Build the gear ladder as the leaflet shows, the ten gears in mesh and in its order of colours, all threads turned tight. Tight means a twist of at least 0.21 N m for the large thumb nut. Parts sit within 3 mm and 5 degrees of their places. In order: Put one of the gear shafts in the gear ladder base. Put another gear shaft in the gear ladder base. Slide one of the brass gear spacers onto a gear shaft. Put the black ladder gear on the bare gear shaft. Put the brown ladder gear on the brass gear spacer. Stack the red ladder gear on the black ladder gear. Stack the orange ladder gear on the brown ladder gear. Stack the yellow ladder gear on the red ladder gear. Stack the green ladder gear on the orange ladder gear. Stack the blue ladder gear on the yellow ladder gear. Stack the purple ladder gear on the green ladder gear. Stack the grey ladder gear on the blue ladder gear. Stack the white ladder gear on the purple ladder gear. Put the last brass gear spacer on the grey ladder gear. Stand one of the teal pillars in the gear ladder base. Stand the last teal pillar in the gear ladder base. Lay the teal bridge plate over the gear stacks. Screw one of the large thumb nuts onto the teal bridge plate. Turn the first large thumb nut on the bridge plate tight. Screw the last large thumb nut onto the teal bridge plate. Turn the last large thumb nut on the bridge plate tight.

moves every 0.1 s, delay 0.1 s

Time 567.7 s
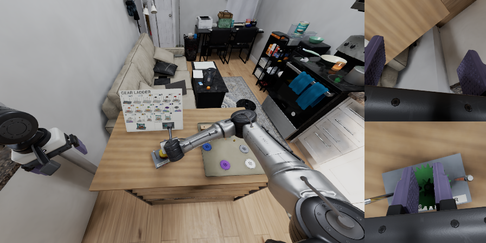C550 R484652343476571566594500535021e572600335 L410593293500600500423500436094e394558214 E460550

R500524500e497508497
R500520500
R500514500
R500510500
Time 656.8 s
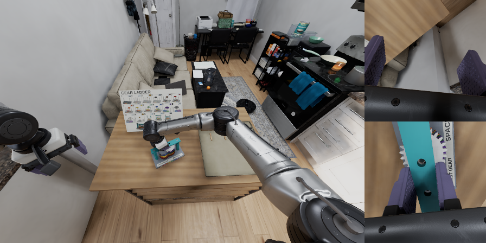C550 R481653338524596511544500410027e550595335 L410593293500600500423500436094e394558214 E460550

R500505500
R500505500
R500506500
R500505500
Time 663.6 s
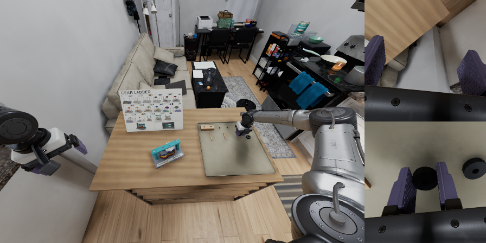C550 R606674373500600500600500507029e632577315 L410593293500600500423500436094e394558214 E460550

R456476486499488500500
R451484484499488500500
R449488483500488500500
R450490483500488500500
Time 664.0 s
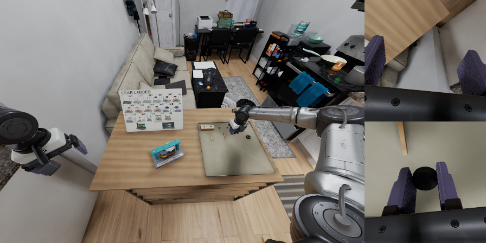C550 R588663367500600500597500524029e633574314 L410593293500600500423500436094e394558214 E460550

R450491483499488500500
R449492484499488500500
R448492483500488501500
R449492483500488501500e476506517
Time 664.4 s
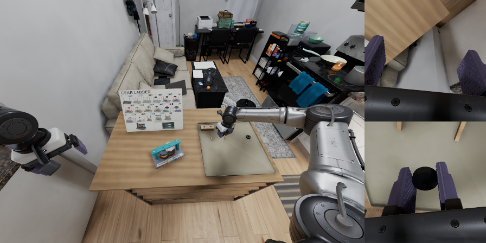C550 R566659360501600500591499541029e627577320 L410593293500600500423500436094e394558214 E460550

R450492483500489500500e472507518
R450491484500488500500e469508518
R450492483499488500500
R449491484500488500500
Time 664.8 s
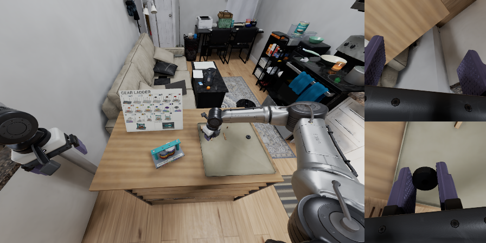C550 R543655353500600500582500557029e616581327 L410593293500600500423500436094e394558214 E460550

R449491484500488500500
R449491483500488501500
R450492483500489501500
R450492483500489500500
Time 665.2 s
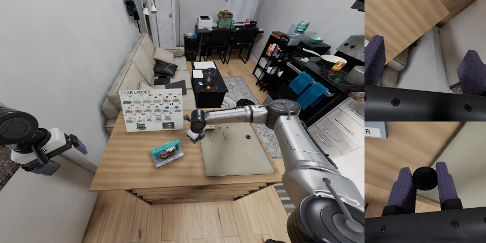C550 R521651346500600500571500571029e599584334 L410593293500600500423500436094e394558214 E460550

R449491484500488500500
R449491484500488500500e451501508
R450492483500488500500e451500505
R449493483500488501500e450501502
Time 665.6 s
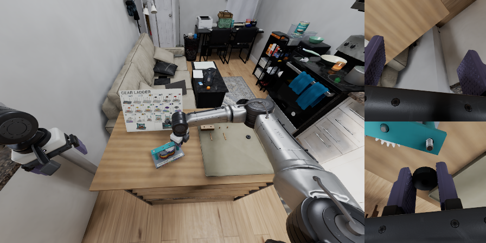C550 R499647339500600500557500582029e579586338 L410593293500600500423500436094e394558214 E460550

R450494483500488501500
R453499485500489500500
R459504487500490500500
R471507490500492500500
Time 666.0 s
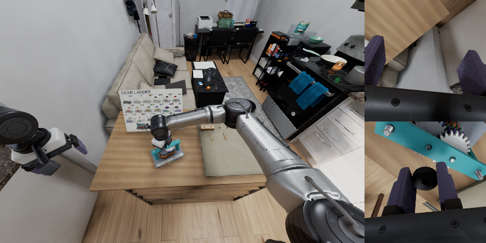C550 R477645332500600500542500591029e558587338 L410593293500600500423500436094e394558214 E460550

R484507494500495500500
R494505498
hold
hold
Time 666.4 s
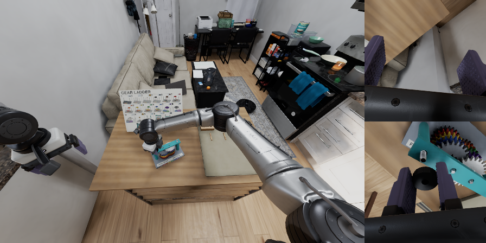C550 R468648329500600500534500594029e549589336 L410593293500600500423500436094e394558214 E460550

hold
R495501502
R489502504
R490504504
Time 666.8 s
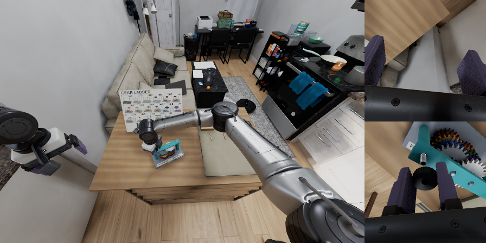C550 R467648329500600500534500594029e548589336 L410593293500600500423500436094e394558214 E460550

R495505502
R499506501
R500505500
R500503500
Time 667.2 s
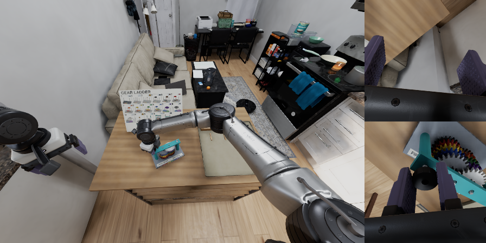C550 R465650330500600500534500594029e545590335 L410593293500600500423500436094e394558214 E460550

R500501500
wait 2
R500501500
R500503500500499501500
R500504500
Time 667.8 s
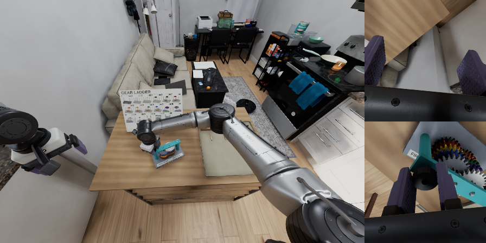C550 R465651330500600500534500594029e545591335 L410593293500600500423500436094e394558214 E460550

R500503500500504500500
R500502500500522500500
R500501500500541500500
R500500500500550500500e500503499
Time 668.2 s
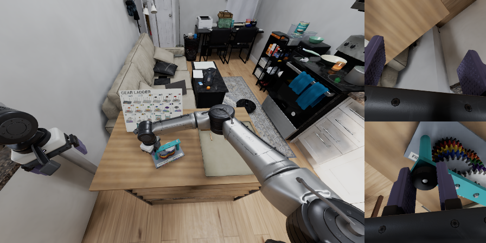C550 R465652330500600500546500589029e545592335 L410593293500600500423500436094e394558214 E460550

R500500500500552500500
R500500500500552500500
R500500500500552500500
R500500500500552500500
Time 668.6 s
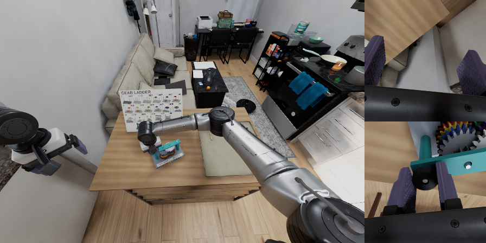C550 R465653330500600500595500532029e546595334 L410593293500600500423500436094e394558214 E460550

R500500500500552500500e501505499
R500500500499552500500
R500500500499552500500
R500500500500552500500
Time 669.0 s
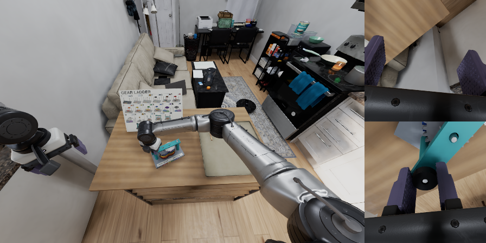C550 R465652330500600500590500456029e546597333 L410593293500600500423500436094e394558214 E460550

R500500500500552500500
R501500500500552500500
R501500500500552500500e501505498
R501500500500552500500
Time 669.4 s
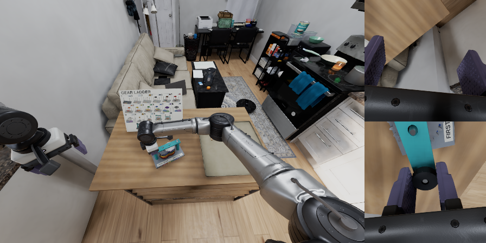C550 R465652330500600500532500405029e546601332 L410593293500600500423500436094e394558214 E460550

R501500500500553500500
R501500500499553500500
R501500500499552500500
R501500500500551500500
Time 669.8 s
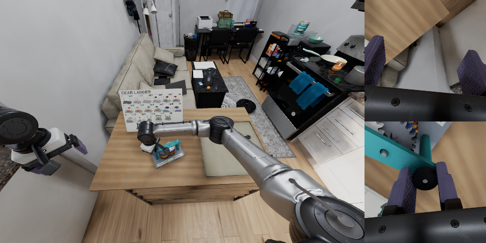C550 R465653330500600500455500411029e547605331 L410593293500600500423500436094e394558214 E460550

R500500500500552500500e500508496
R500500500499552500500
R500500500500552500500
R500500500500552500500
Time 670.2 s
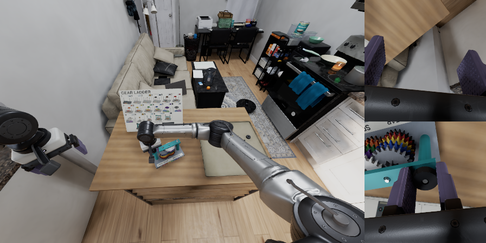C550 R465653330500600500405500468029e547609329 L410593293500600500423500436094e394558214 E460550

R500500500500552500500
R500500500500552500500e500510494
R500500500500552500500
R500500500500552500500
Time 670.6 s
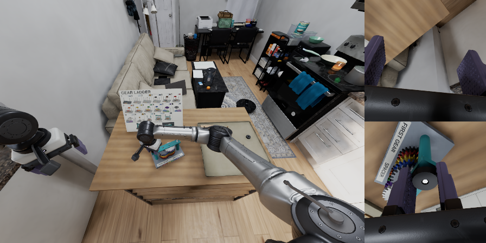C550 R465653330500600500411500545029e546614326 L410593293500600500423500436094e394558214 E460550

R500500500500548501500
R500500500500530500500e500506496
R500500500500511500500
hold
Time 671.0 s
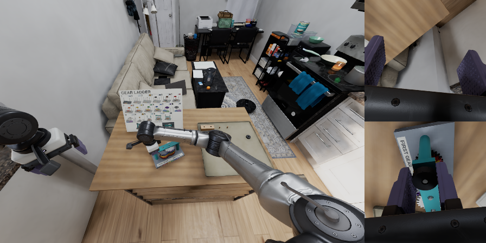C550 R465653330500600500456500590029e545619323 L410593293500600500423500436094e394558214 E460550

hold
R500500500500499500510
R500500500500494500507
R500500500500476500500
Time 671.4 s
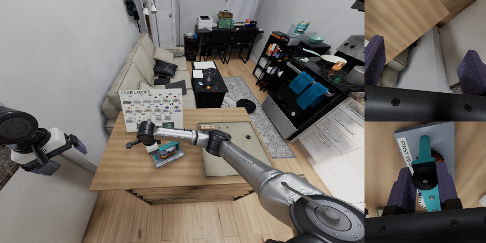C550 R465653330500600500456500590029e545619323 L410593293500600500423500436094e394558214 E460550

R500500500500458500500
R500500500500449500500
R500500500500448500500e502486509
R500500500500448500500
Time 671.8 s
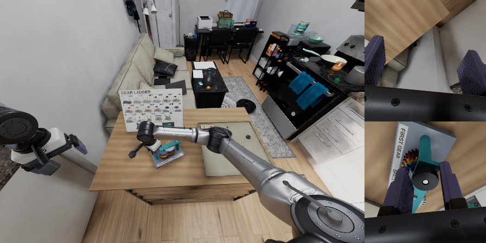C550 R465653330500600500412500547036e546616325 L410593293500600500423500436094e394558214 E460550

R500500501500448500500
R500500500500448500500
R500500500500448500500
R500499500500447500500e501487507
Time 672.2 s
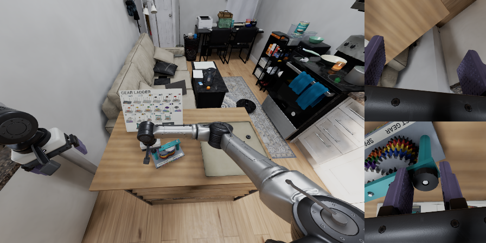C550 R465653330500600500404500471036e547610328 L410593293500600500423500436094e394558214 E460550

R500500500500448500500
R500500500500448500500
R500500500500447500500
R500499500500448500500
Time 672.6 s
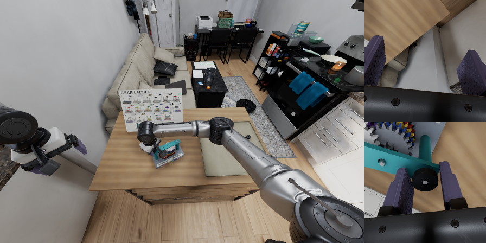C550 R465653330500600500453500411036e547606330 L410593293500600500423500436094e394558214 E460550

R500500500500448500500
R500500500500448500500e499488504
R500500500500448500500
R500500501500447500500
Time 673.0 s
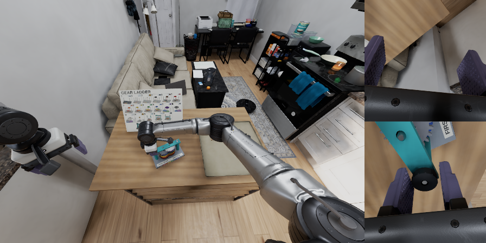C550 R465653330500600500530500405036e547602332 L410593293500600500423500436094e394558214 E460550

R500501500500447500500
R500500500500448500500
R500499500501448500500
R500499500501448500500e499490503
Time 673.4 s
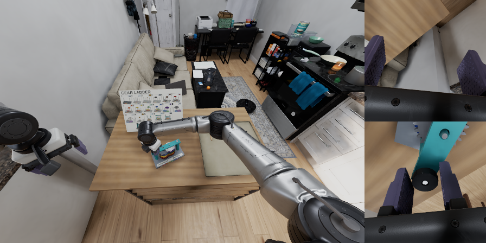C550 R465653330500600500589500454036e546599333 L410593293500600500423500436094e394558214 E460550

R500500499500448500500
R500500500500447500500
R500500500500447500500
R500500500500448500500
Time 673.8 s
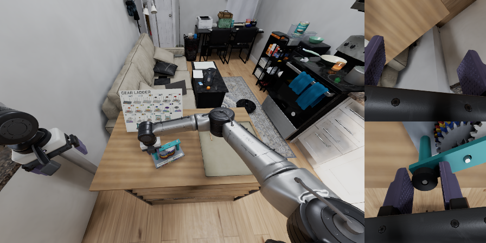C550 R465653330500600500595500531036e546595334 L410593293500600500423500436094e394558214 E460550

R500500500500448500464
R500500500500448500500e497492502
R500500500500451500500
R500499500500471500500
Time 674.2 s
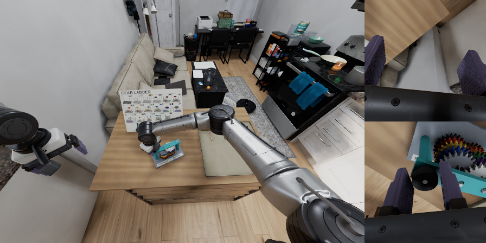C550 R465653330500600500554500584036e545592335 L410593293500600500423500436094e394558214 E460550

R500500500500495500500
R500500500500522500500
R500500500500544500500
R500500500500553500500
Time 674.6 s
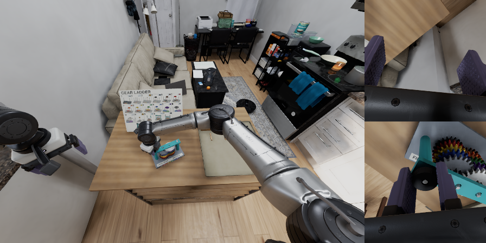C550 R465653330500600500552500586029e545592335 L410593293500600500423500436094e394558214 E460550

R500500500500554500500e501504499
R500500500500554500500
R500500500500554500500
R500500500500554500500
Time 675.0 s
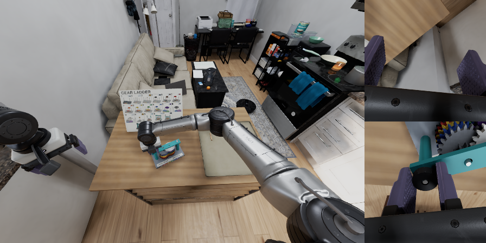C550 R465653330500600500595500531029e546594334 L410593293500600500423500436094e394558214 E460550

R500500500500554500500
R500500500500554500500e501504499
R500500500500554500500
R500500500500554500500
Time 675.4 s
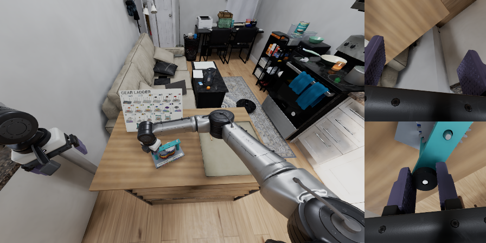C550 R465653330500600500582500443029e546598333 L410593293500600500423500436094e394558214 E460550

R500500500500555500500
R500500500500555501500
R500500500500554501500
R500500500500554500500e501507497
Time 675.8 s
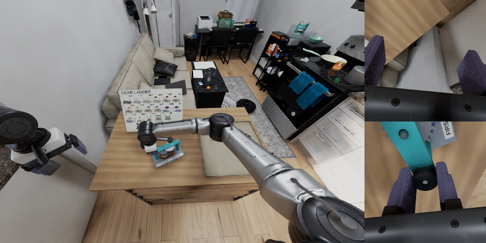C550 R465653330500600500515500401029e546601332 L410593293500600500423500436094e394558214 E460550

R500500500500555500500
R500500500500555500500
R500500500500554500500
R500500500500554500500
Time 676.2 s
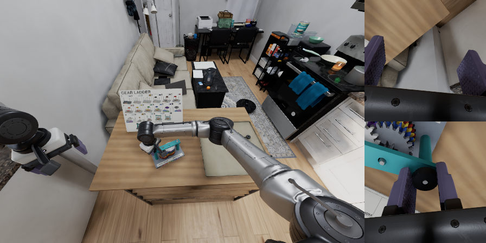C550 R465653330500600500438500422029e547606330 L410593293500600500423500436094e394558214 E460550

R500500500500554500500e501509496
R500500500500554500500
R500500500500555500500
R500500500500555500500
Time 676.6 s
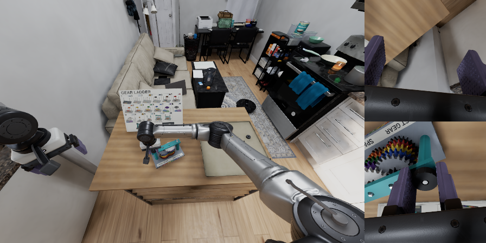C550 R465653330500600500400500492029e546610328 L410593293500600500423500436094e394558214 E460550

R500500500500554501500e500510494
R500500500500554500500
R500500500500554500500
R500500500500555501500
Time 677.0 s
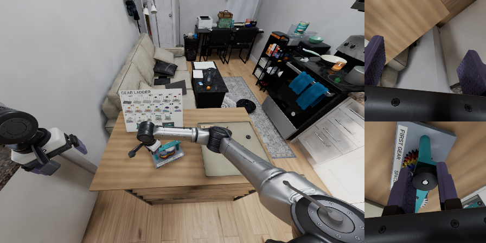C550 R465653330500600500426500567029e546615325 L410593293500600500423500436094e394558214 E460550

R500500500500551500500e499511492
R500500500500531500500
R500500500500511500500
hold
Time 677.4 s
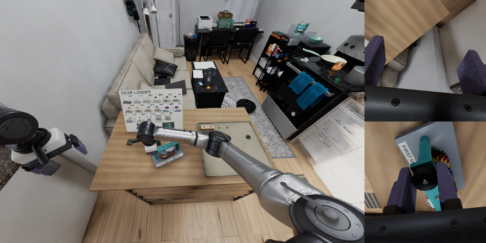C550 R465653330500600500476500597029e545620322 L410593293500600500423500436094e394558214 E460550

hold
R500500500500498500510
R500500500500494500507
R500500500500476500500
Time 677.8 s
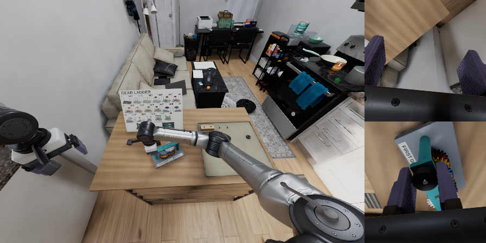C550 R465653330500600500474500597029e545620322 L410593293500600500423500436094e394558214 E460550

R500500500500456500500
R500500500500447500500
R500500500500446500500e503486510
R500500500500446500500
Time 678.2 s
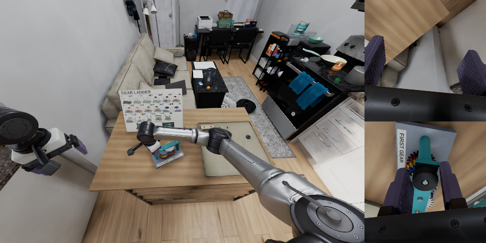C550 R465653330500600500428500569036e546617324 L410593293500600500423500436094e394558214 E460550

R500500500500446500500
R500500500500446500500
R500500500500446500500
R500500500500446500500e501486507
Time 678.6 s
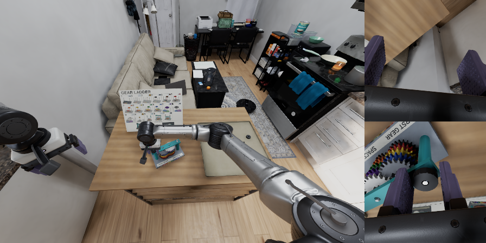C550 R465653330500600500401500485036e547611328 L410593293500600500423500436094e394558214 E460550

R500499500500446500500
R500499500500446500500
R500500500500446500500
R500500500500446500500
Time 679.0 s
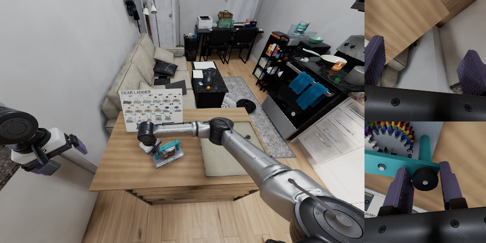C550 R465653330500600500435500424036e547606330 L410593293500600500423500436094e394558214 E460550

R500500500500446500500
R500500500500446500500e499487505
R500500500500446500500
R500500501500446500500
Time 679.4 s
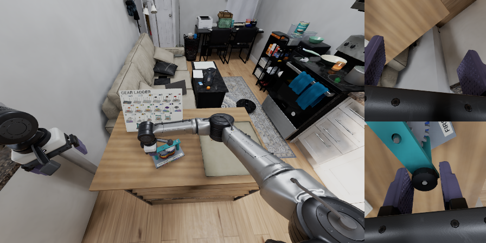C550 R465653330500600500521500402036e547602332 L410593293500600500423500436094e394558214 E460550

R500500500500446500500
R500500500501446500500
R500500500501446500500
R500500500500446500500
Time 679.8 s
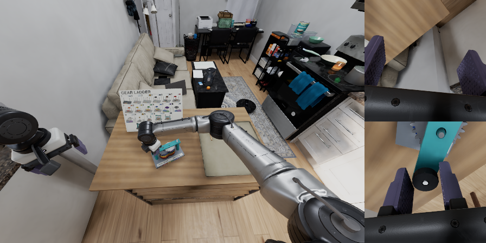C550 R465653330500600500585500448036e546598333 L410593293500600500423500436094e394558214 E460550

R500499500500446500500
R500500500500446500500e498490503
R500500500500446500500
R500499500500446500500
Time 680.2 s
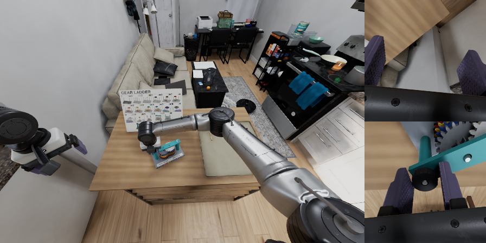C550 R465653330500600500596500527036e546595334 L410593293500600500423500436094e394558214 E460550

R500500500500446500464
R500500500500446500500
R500500500500450500500
R500500500500469500500
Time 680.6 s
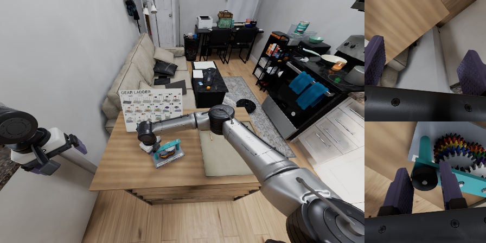C550 R465653330500600500556500583036e545592335 L410593293500600500423500436094e394558214 E460550

R500500499500494500500e500495501
R500500500500523500500
R500500500500544500500
R500500500500553500500
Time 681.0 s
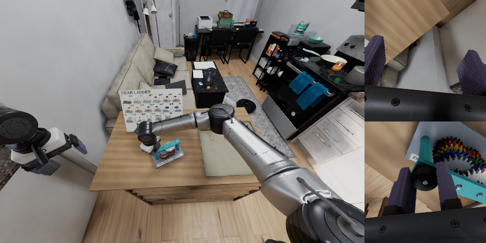C550 R465653330500600500553500585029e545591335 L410593293500600500423500436094e394558214 E460550

R500500500500554500500
R500500500500554500500
R500500500500554500500e502504499
R500500500500554500500
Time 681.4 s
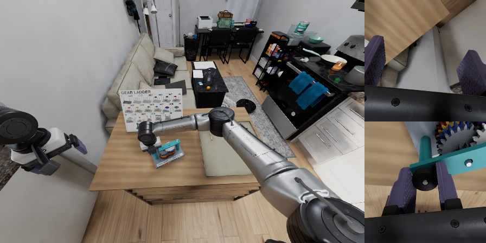C550 R465653330500600500598500520029e546595334 L410593293500600500423500436094e394558214 E460550

R500500500500555500500
R500500500500555500500
R500500500500554500500
R500500500500554500500
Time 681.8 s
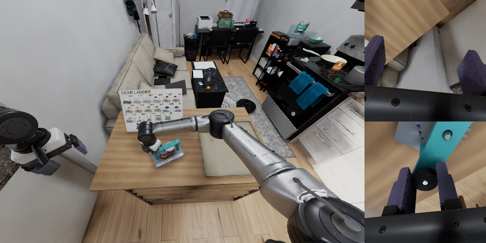C550 R465653330500600500587500450029e546598333 L410593293500600500423500436094e394558214 E460550

R500500500500554500500e501506498
R500500500500554500500
R500500500500554500500
R500500500500555500500
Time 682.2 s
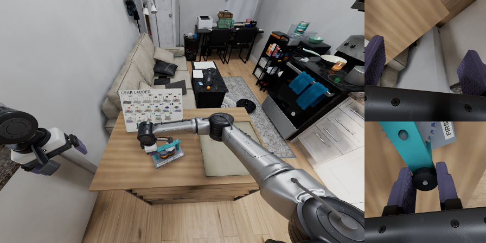C550 R465653330500600500514500401029e546601332 L410593293500600500423500436094e394558214 E460550

R500500500500555500500
R500500500500554501500e501508497
R500500500500554501500
R500500500500554500500
